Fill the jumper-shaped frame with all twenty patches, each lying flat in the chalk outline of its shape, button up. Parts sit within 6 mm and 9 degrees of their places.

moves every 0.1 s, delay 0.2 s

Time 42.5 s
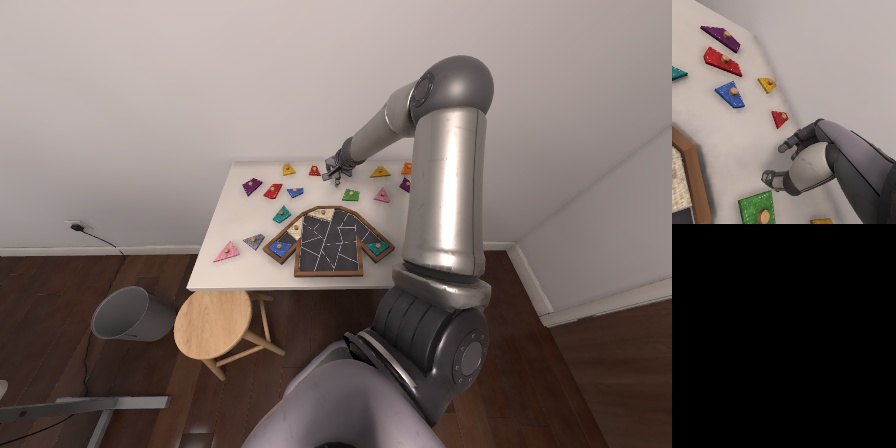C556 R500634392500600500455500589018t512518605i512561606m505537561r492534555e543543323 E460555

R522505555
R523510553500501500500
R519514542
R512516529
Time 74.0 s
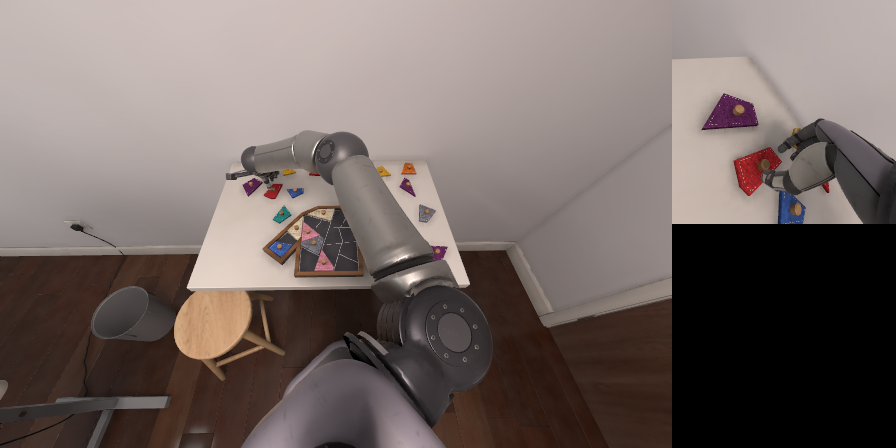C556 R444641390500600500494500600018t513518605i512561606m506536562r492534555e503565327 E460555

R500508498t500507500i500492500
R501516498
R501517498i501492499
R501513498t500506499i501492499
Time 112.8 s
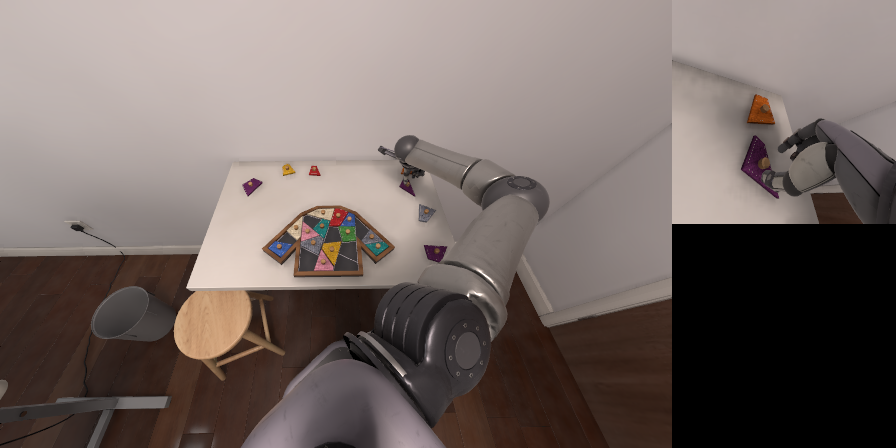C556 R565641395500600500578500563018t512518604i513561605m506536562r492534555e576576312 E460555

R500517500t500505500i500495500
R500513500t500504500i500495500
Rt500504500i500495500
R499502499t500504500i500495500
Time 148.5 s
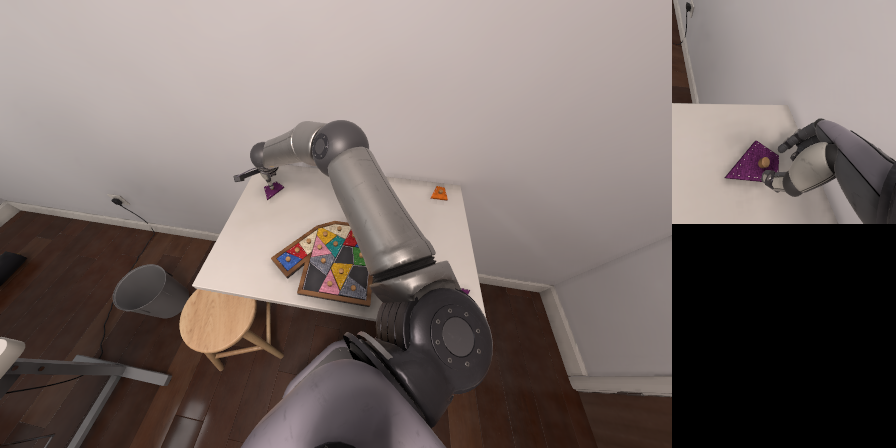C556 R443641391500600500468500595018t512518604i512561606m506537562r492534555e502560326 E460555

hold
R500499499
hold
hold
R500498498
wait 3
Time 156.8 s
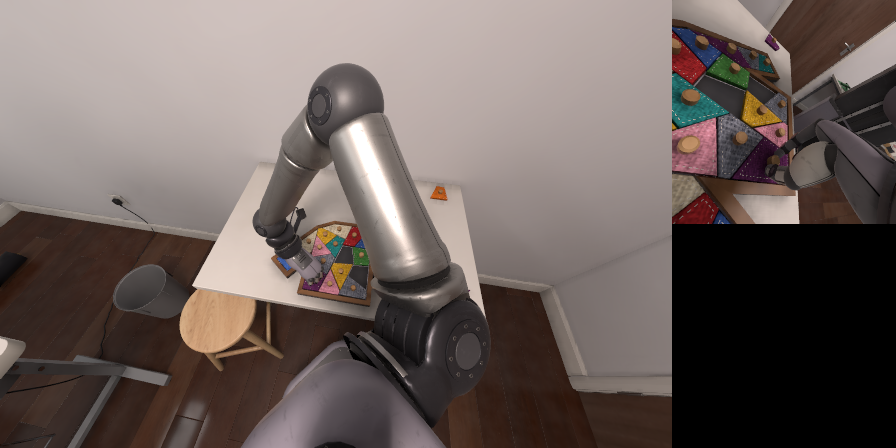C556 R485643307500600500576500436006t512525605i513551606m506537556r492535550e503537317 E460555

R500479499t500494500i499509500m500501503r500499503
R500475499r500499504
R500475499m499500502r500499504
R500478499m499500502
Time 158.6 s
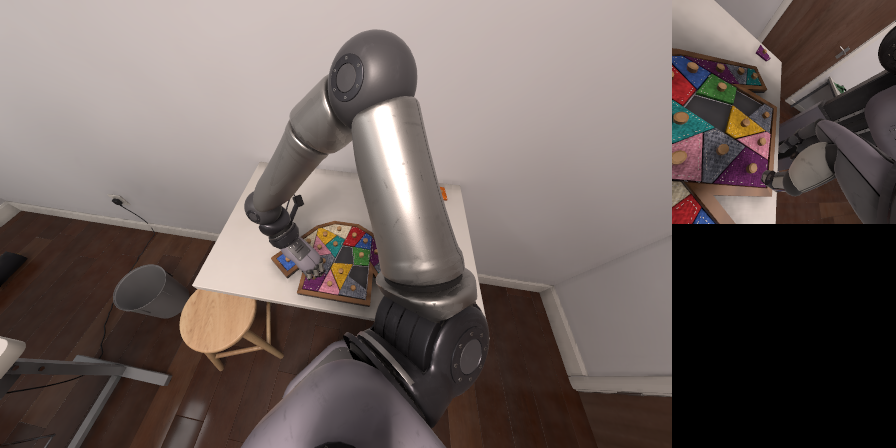C556 R485631307500600500576500436018t512518605i512561605m505536562r492534555e510530314 E460555

B490495458
B487494447
B486493438
B485492432
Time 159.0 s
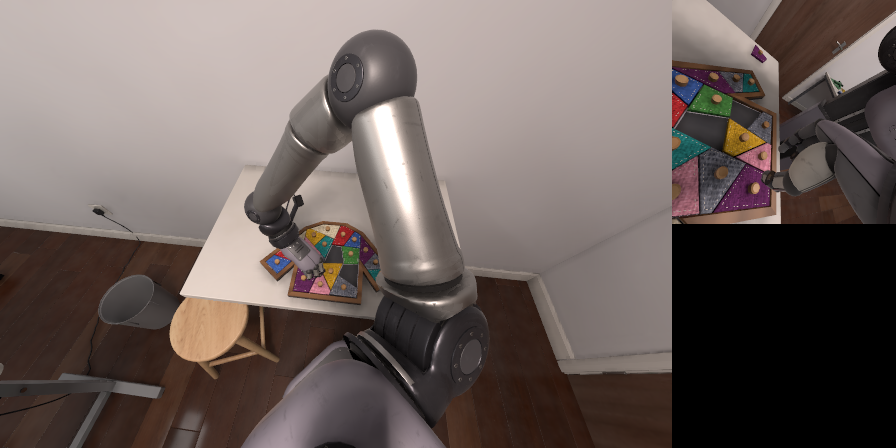C556 R485632307500600500576500436018t512518605i512561605m505536562r492534555e510529313 E460555

B483491429
B483491429
B484492432
B486493438
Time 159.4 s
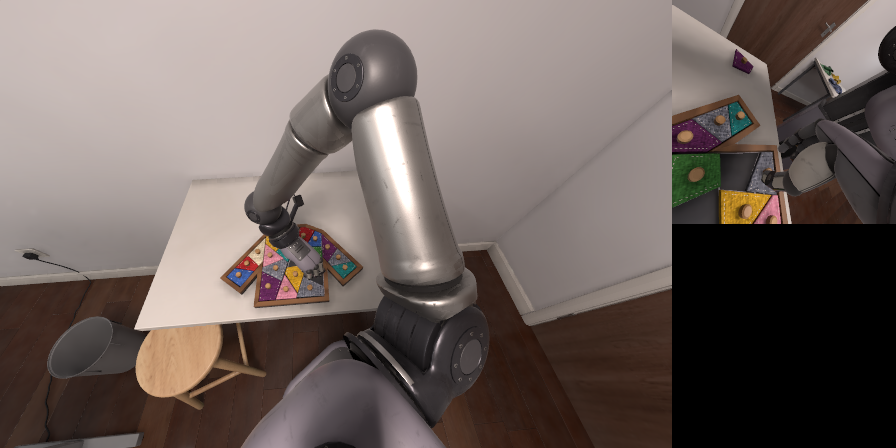C556 R485632307500600500576500436018t512518605i512561605m505536562r492534555e513530313 E460555

B488494447
B491495459
B494497472
B497498487
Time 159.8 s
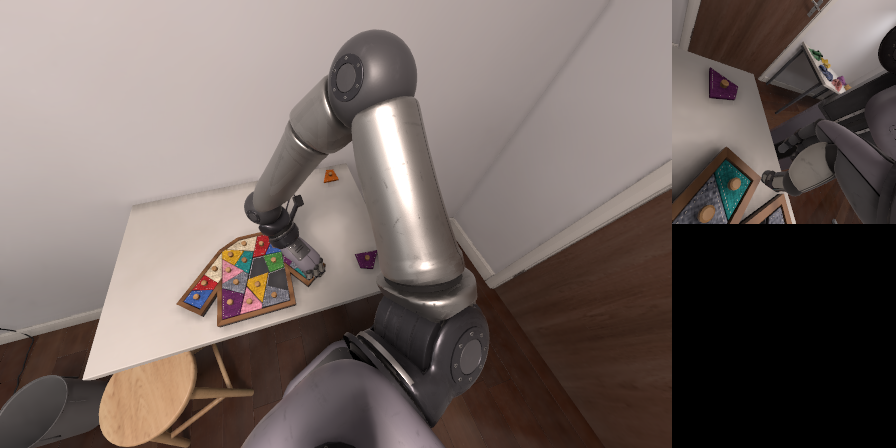C556 R485631307500600500576500436018t512518605i512561605m505536562r492534555e511530314 E460555

hold
hold
hold
hold
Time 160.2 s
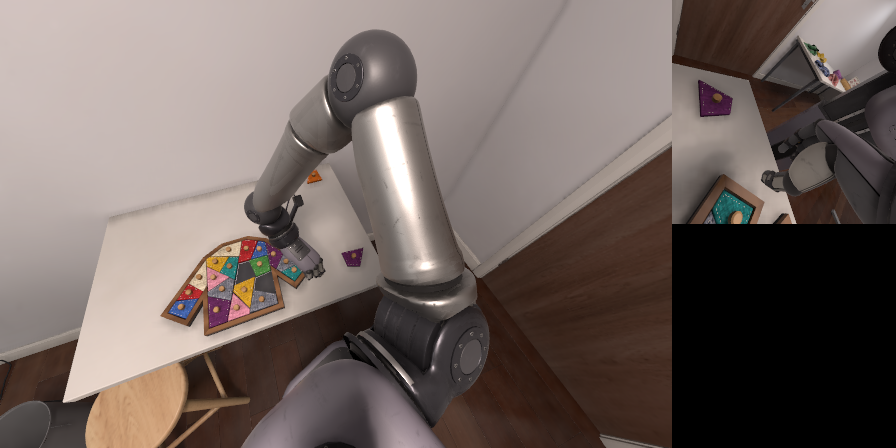C556 R485631307500600500576500436018t512518605i512561605m505536562r492534555e509530314 E460555

R508499503500506500500
R516499509500512500500
R528499516500521500500
R537500522500527500500
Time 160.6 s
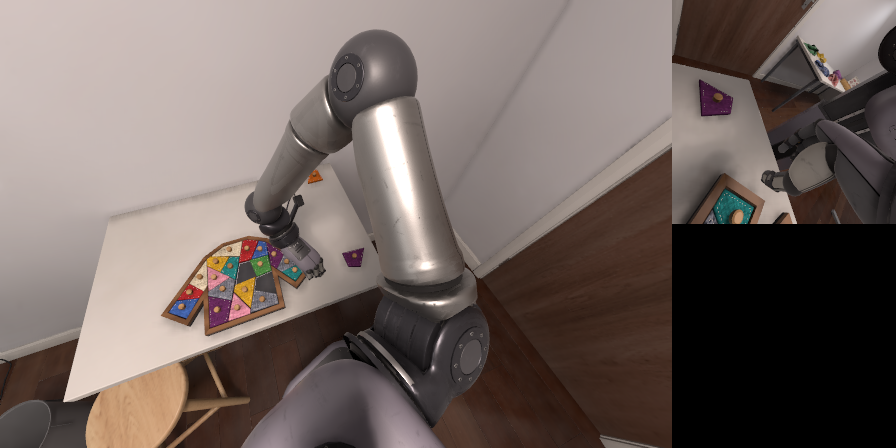C556 R487631308500600500574500433018t512518605i512561605m505536562r492534555e512529315 E460555

R546502527500534500500
R551505529500538500500
R549512527500537500500
R541518522500531500500
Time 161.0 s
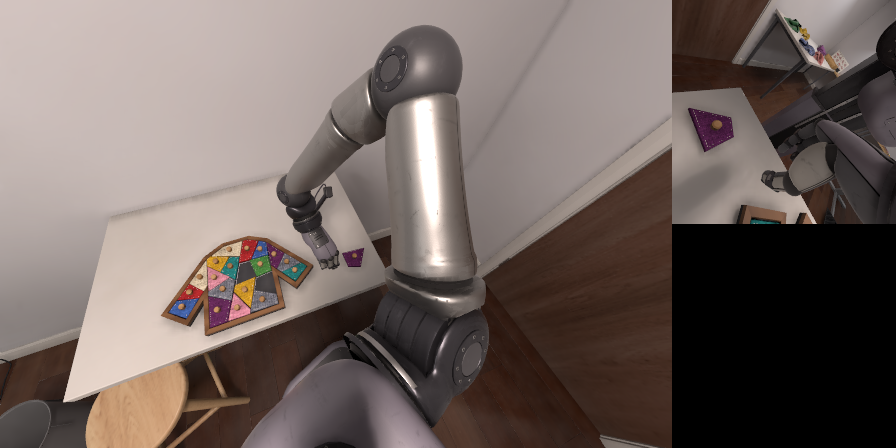C556 R502632317500600500543500410018t512518605i512561605m505536562r492534555e529530317 E460555

R528522515500521499500
R517522509501513499500
R508516504
hold
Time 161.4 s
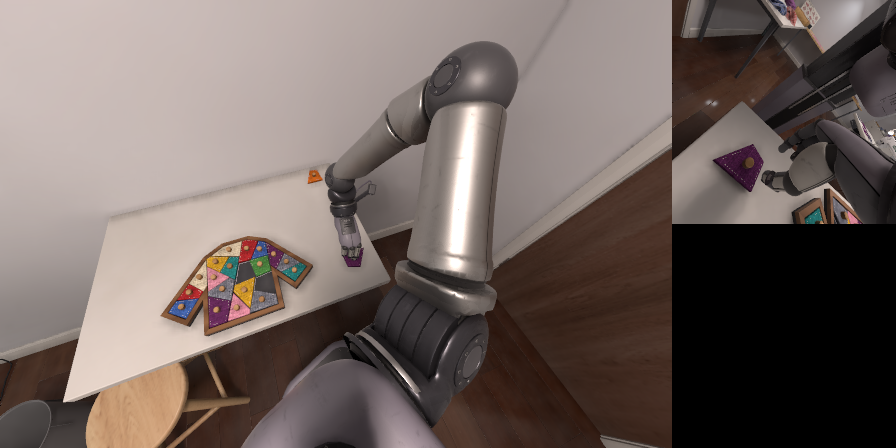C556 R513639323500600500515500401018t512518605i512561605m505536562r492534555e539535320 E460555

hold
hold
hold
R498508499t500505500i500496500
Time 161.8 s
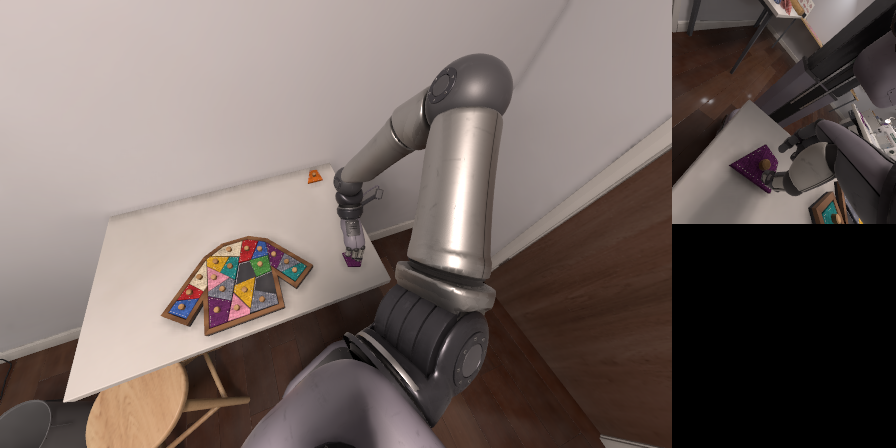C556 R514641324500600500513500401018t512518605i512561605m505536562r492534555e539536320 E460555

R498516499
R498518499t500505500i500496500
R499513499t500505500i500496500
R499507499500500500500t500504500i500496500
Rt500504500i500496500e495502502
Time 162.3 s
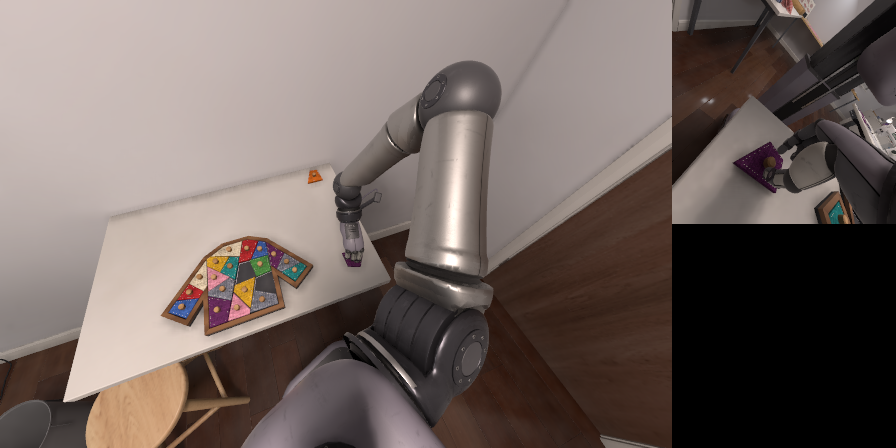C556 R513646324500600500513500401010t512523605i512557605m505536562r492534555e538540323 E460555

Rt500505500i500496500
R499499499t500505500i500496500
R500492499t500501500i501496500
R499483499500501500500
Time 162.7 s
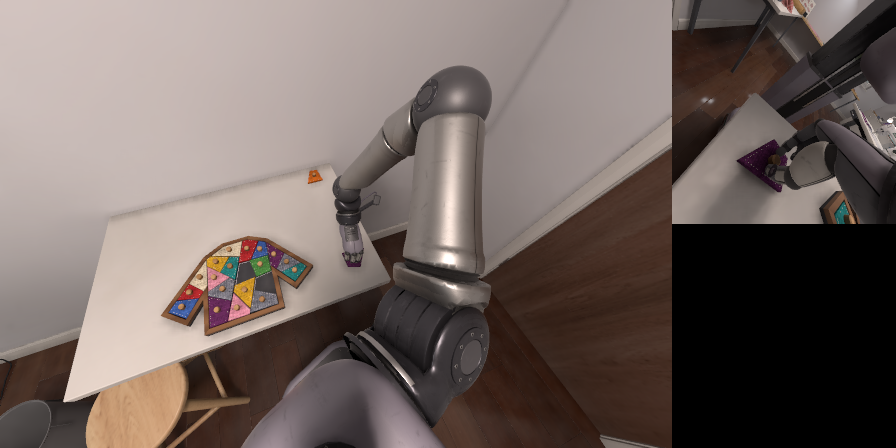C556 R513647324500600500513500401004t513527605i513552605m505536562r492534555e537540323 E460555

R493472497500505500500t501505498i501496498
R485466494500510500500t501508497i501495498m500500498r500500498
R471466489500520500500t501508498i500496499m500500497
R458470486500529500500i500495499r500500497
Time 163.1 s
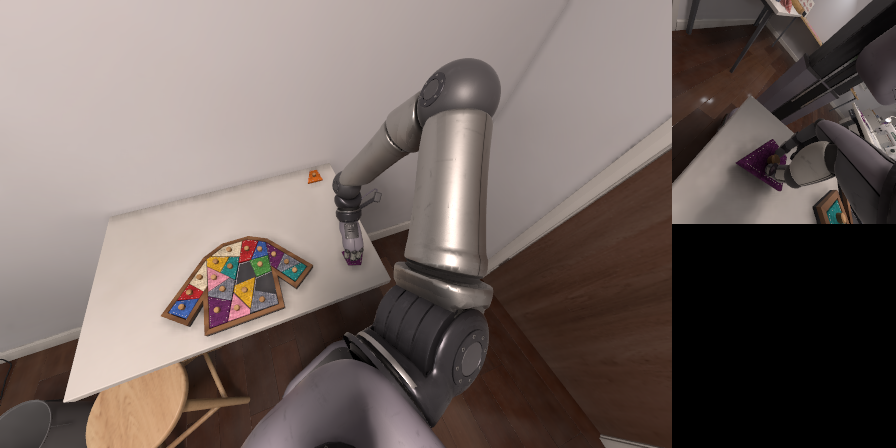C556 R511639323500600500508500400003t513528604i514551605m505536562r492534555e539535320 E460555

R446479482499537500500t500506499m500500497
R440488480499542500500i501494498r500500498
R437494479499544500500
R436498479500545500500m500500498r500501498e484495498
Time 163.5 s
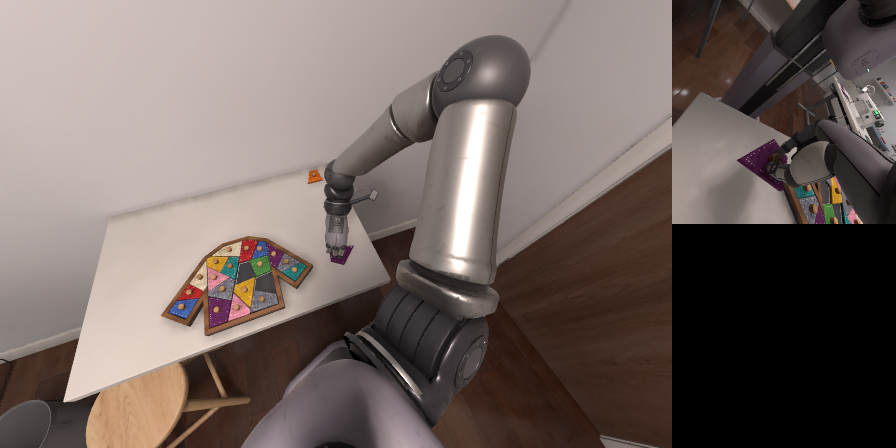C556 R498632319500600500476500403002t513529605i513552605m505537558r492534552e538531317 E460555

R436499479500545500500e481496499
R437501479500544500500e479498500
R439504479500543501500e477503504
R442509480500541501500
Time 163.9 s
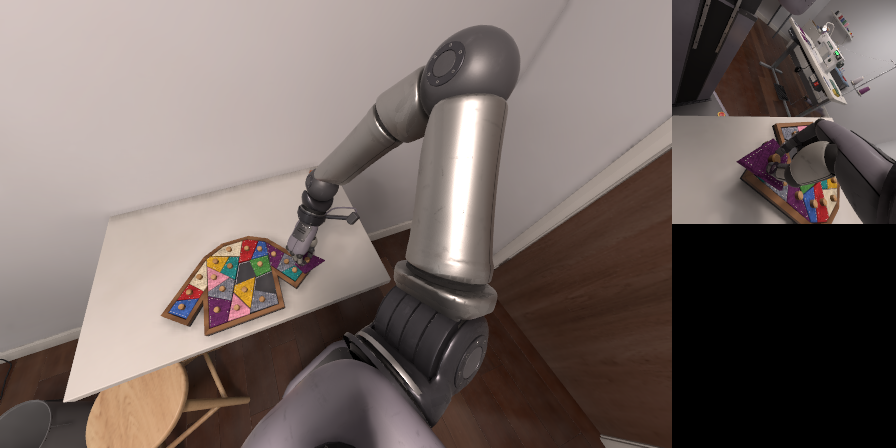C556 R474631311501600500427501432003t513529605i513551605m505537556r492535550e532529316 E460555

R451515483500535501500
R460519487500529500500
R473521491500520500500
R483521494501512501500
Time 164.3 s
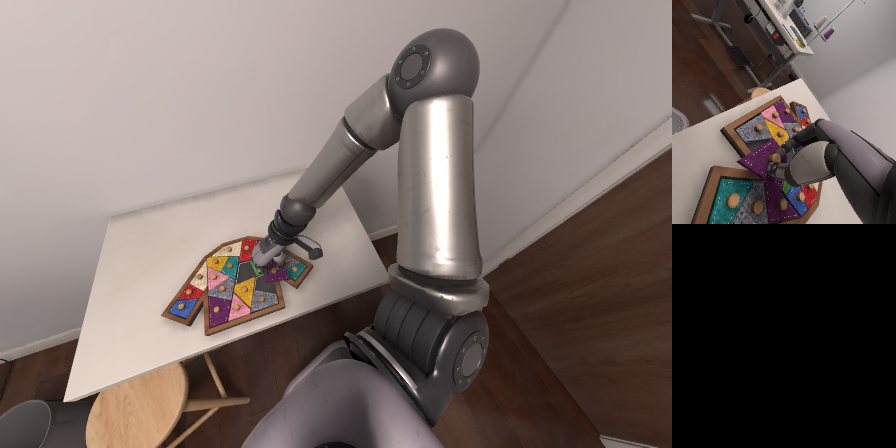C556 R457635306501600499405501468003t513529605i513551605m505537556r492535550e523533319 E460555

R492515496501506501500
hold
hold
hold
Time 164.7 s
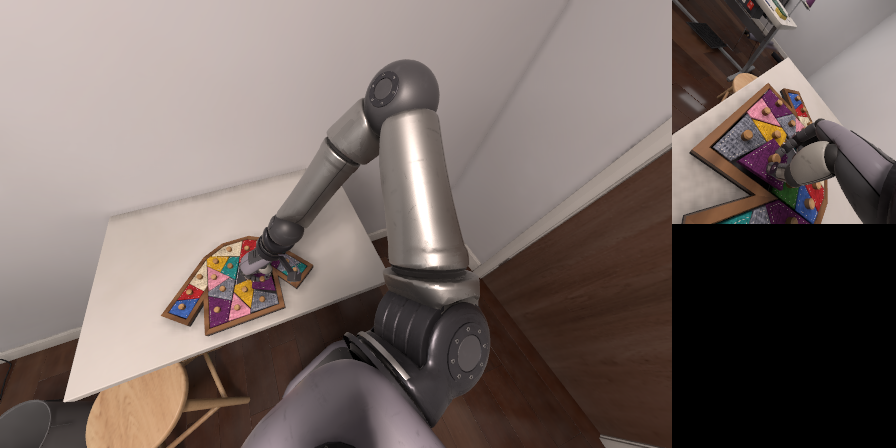C556 R452641304500600500402500479003t513529605i513551605m505537556r492535550e520540323 E460555

hold
R500502500500502500500
R501504500500504500500
R501505500
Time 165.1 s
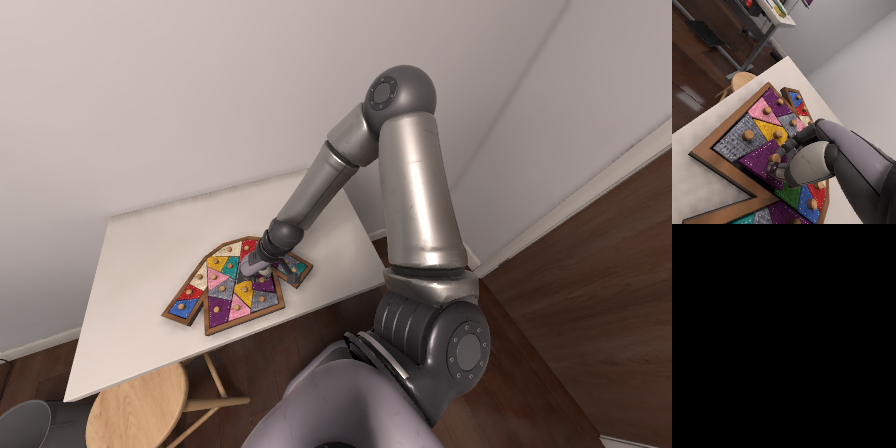C556 R452641304500600500402500479003t513529605i513551605m505537556r492535550e521540324 E460555

R501505499500502500500
R500505499
R500505499
R499505499t502506498r500500499
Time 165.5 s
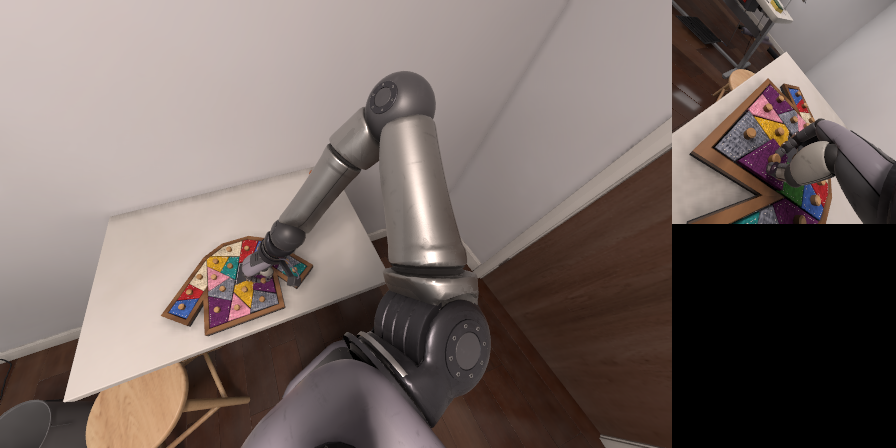C556 R453643304500600500402500482003t513529605i513551605m505537556r492535550e521543325 E460555

R500506499
hold
hold
hold
